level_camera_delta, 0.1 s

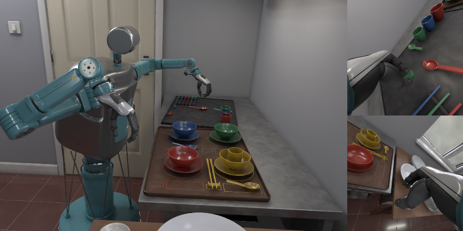R -145 351 783, 0 100 0, 87 0 -50, 48, tips 15 15 124, 21 78 126, 4 78 125. L 211 466 1716, 0 100 0, -93 0 36, 14, tips 15 -32 124, 21 -60 126, 4 -61 125. Base. Camera 553, 1 34 94, 100 -3 0

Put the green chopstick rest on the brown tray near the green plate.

R500500500500500500501t500500500m500500500 L497485449500511500486t501490498i500506498m500502499 B500500500
